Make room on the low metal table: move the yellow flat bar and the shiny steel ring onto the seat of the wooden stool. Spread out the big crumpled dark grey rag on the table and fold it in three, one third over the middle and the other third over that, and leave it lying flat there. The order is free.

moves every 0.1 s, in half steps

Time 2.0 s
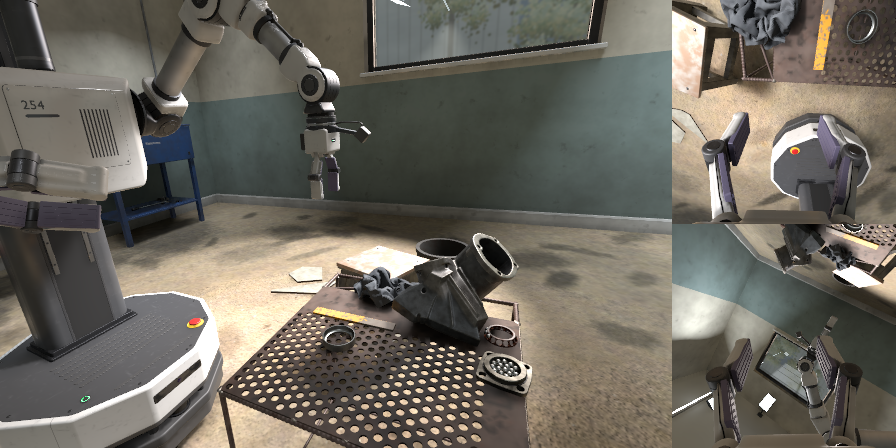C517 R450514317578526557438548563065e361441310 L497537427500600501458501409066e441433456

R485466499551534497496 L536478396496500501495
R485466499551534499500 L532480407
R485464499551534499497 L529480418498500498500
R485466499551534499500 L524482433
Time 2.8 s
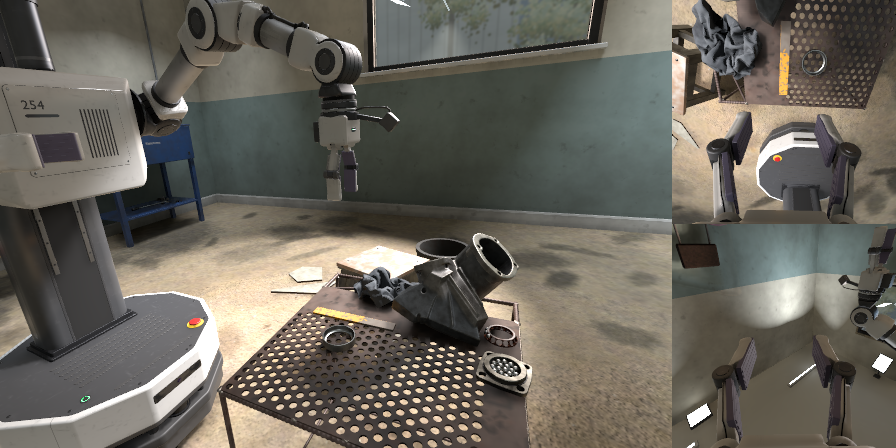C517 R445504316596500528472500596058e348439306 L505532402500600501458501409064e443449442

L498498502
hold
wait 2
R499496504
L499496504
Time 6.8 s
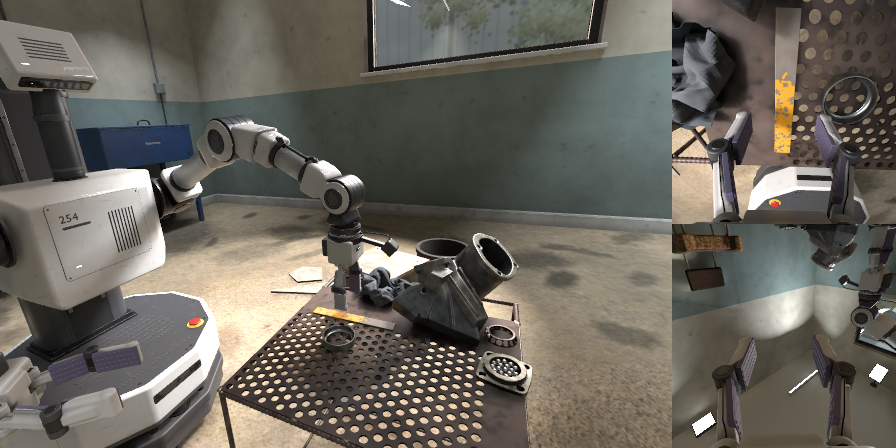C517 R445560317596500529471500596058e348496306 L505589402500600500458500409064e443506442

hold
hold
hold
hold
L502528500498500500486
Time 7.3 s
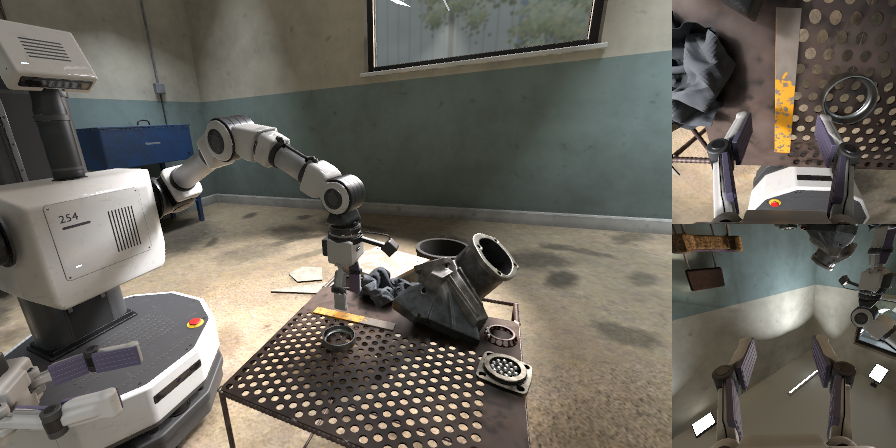C517 R445560317596500529471500596058e348496306 L505589402500600500458500409064e443506442

L505554497498500500484
L504558499
L502538500500500500473
L500518500
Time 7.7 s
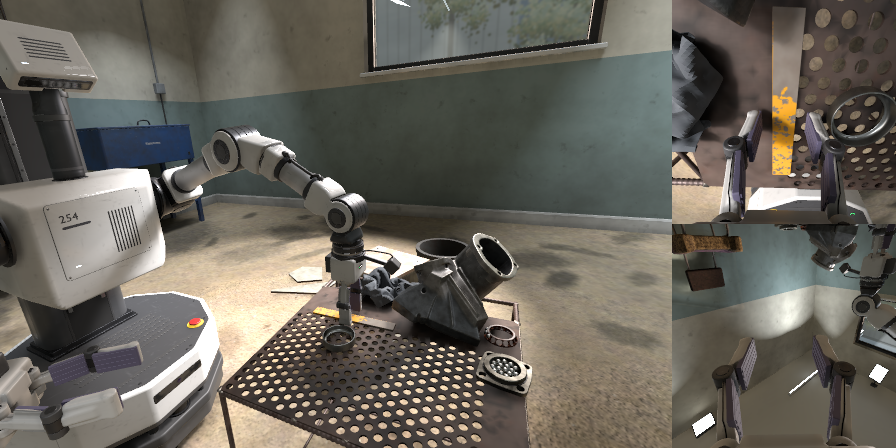C517 R445560317596500529471500596058e348496306 L506599402500600500458500409036e446512441

hold
L498500502
L496514493
R500500502
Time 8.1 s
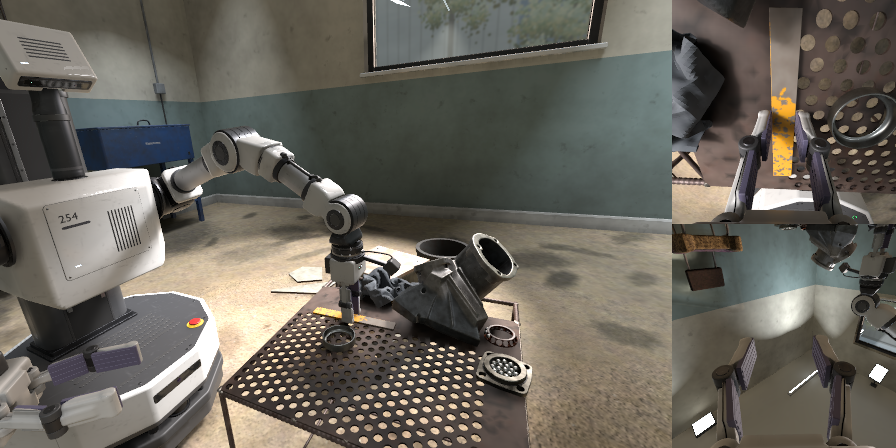C517 R445560317596500529471500596058e348496306 L506598402501600501458502409024e446513441

hold
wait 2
R500498500
L498504502
hold
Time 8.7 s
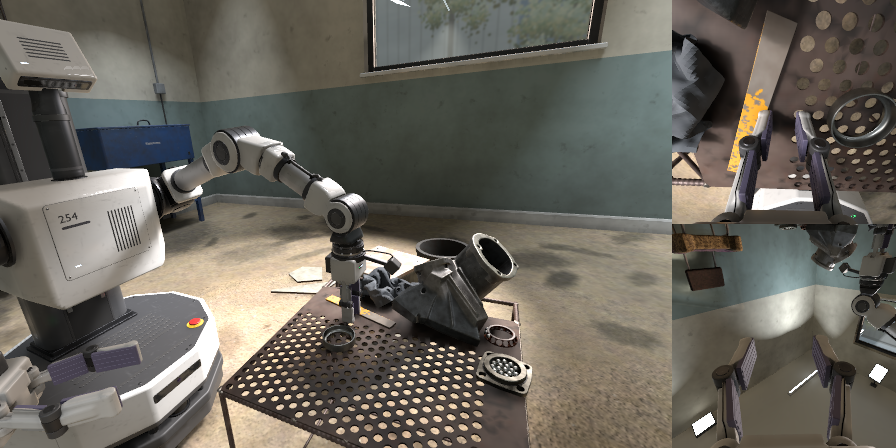C517 R445560317596500529471500596058e348496306 L507598402500600500458500409024e446513441

L498500502
hold
L499496504500504500512
L500482510500516500500
L502472518498528500517
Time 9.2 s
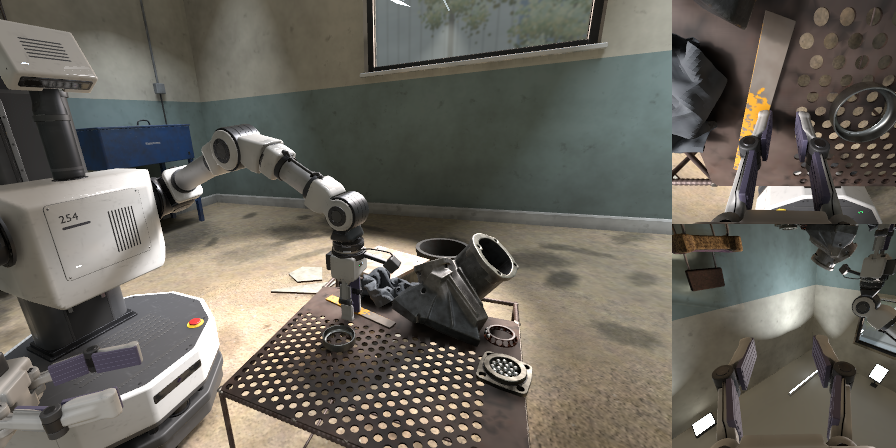C517 R445560317596500529471500596058e348496306 L507596403500600500451500413024e446511442

L505476532498534500500
L505492540498532500519
L504506538500526500500
L502516526500518500500
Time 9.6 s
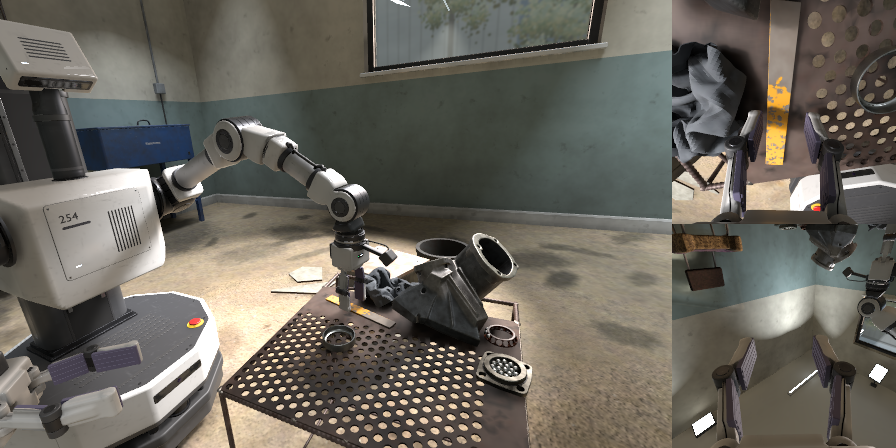C517 R445560317596500529471500596058e348495306 L508596410500600499434499425043e446507446

L501524514
L501524506
L500514500
L498504500
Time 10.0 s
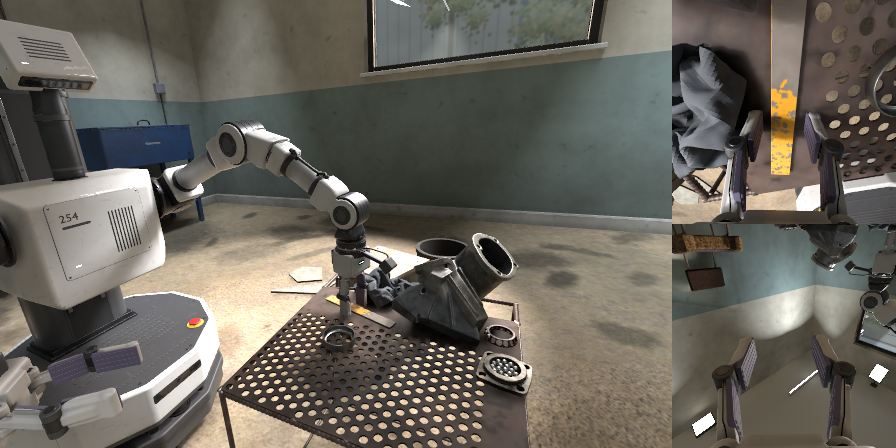C517 R445560317596500529471500596058e348496306 L508600411500600499433499426043e448509446

hold
L498498502500500500481
hold
hold
hold
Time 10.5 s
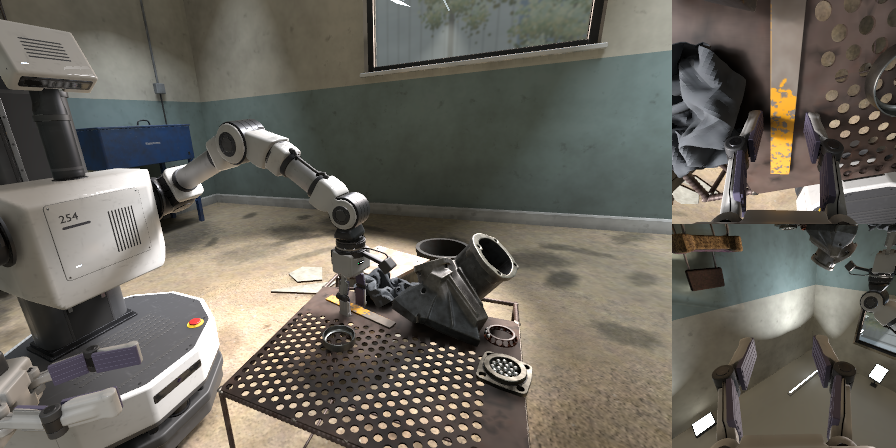C517 R445560317596500529471500596058e348496306 L508600411500600500433500426037e448509446

hold
L500498500
L500498500500500500490
L500498500500500500490
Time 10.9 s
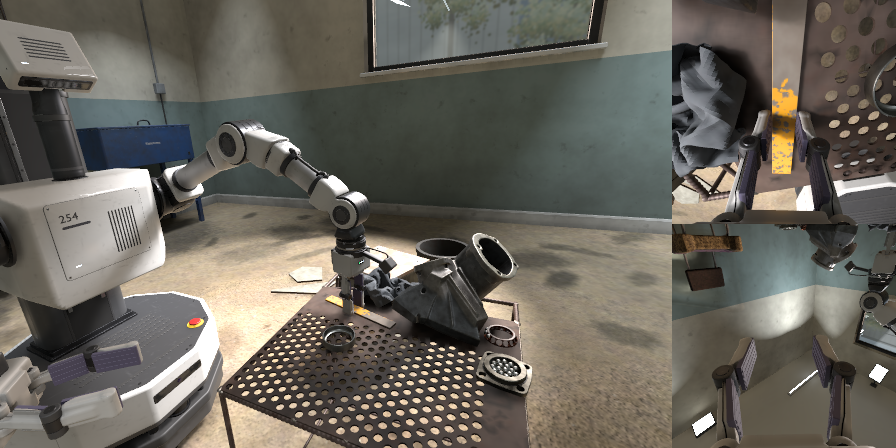C517 R445560317596500529471500596058e348496306 L508599411500600500433500426024e448509446

L498498502500500500490
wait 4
L500498500
hold
hold
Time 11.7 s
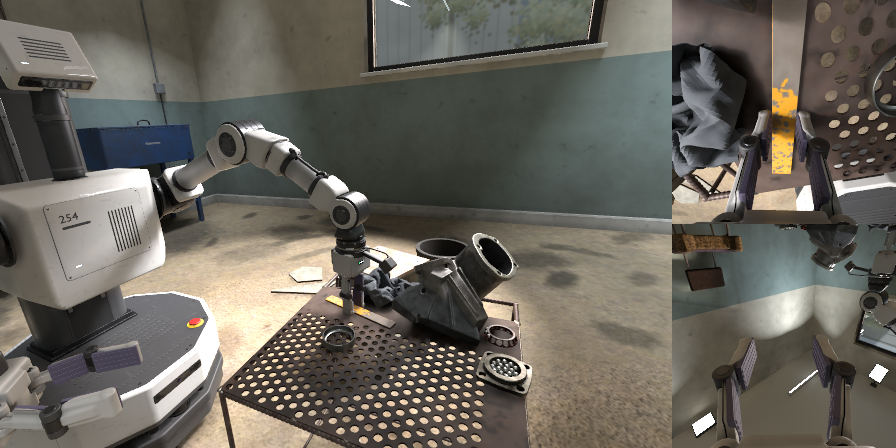C517 R445560317596500529471500596058e348496306 L508599411500600500433500426023e448509446

L497490503
L490452508
L484410518
L484392538
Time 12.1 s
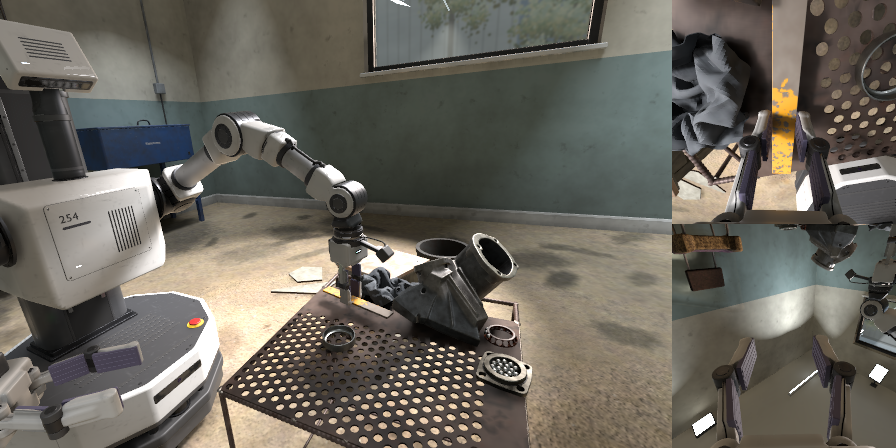C517 R445560317596500529471500596058e348496306 L506591412500600500433500426023e445502448

L491406561500502500500
L503440587500504502500
L515472605
L522494616500502502500
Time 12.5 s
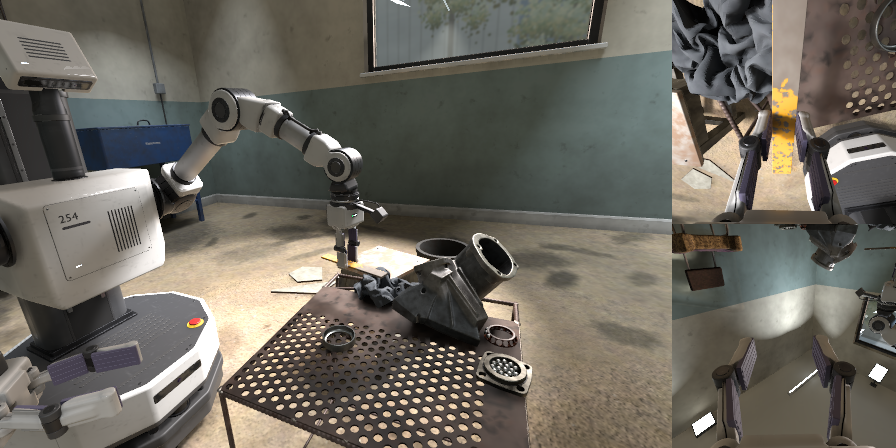C517 R445560317596500529471500596058e348496306 L507578428499600499432499427023e443490460

L525500620500504500500
L523502620
L522502618502504500500
L522502618502504500500
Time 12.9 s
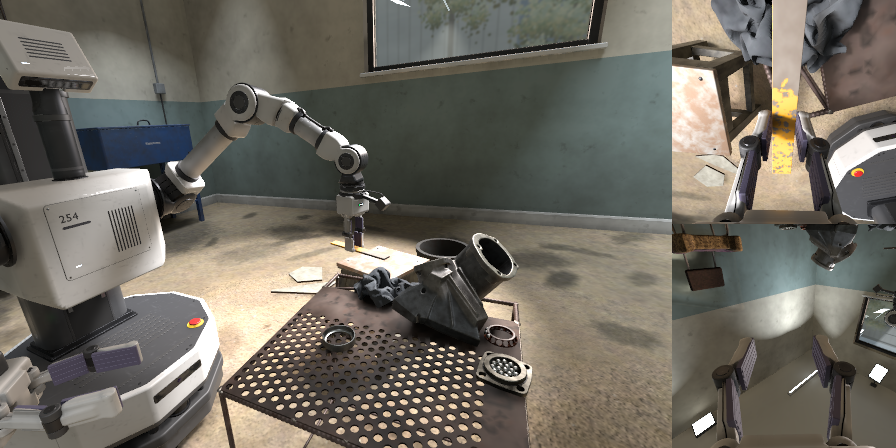C517 R445560317596500529471500596058e348496306 L512578452499600499430498429023e447487478

L527504619502504500500
L530508616
L535518613502504500500
L542528607
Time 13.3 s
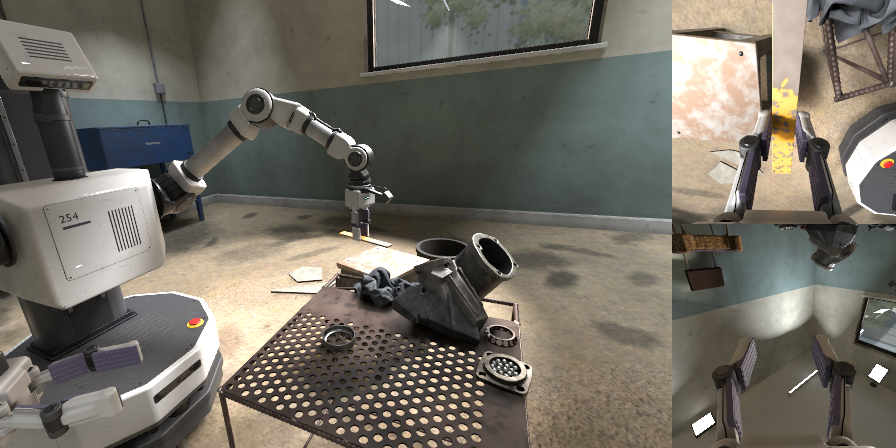C517 R445560317596500529471500596058e348496306 L518580475499600499428498431023e451490497

L549538602502504498500
L554546597
L558550594502504498500
L559552591502504500500
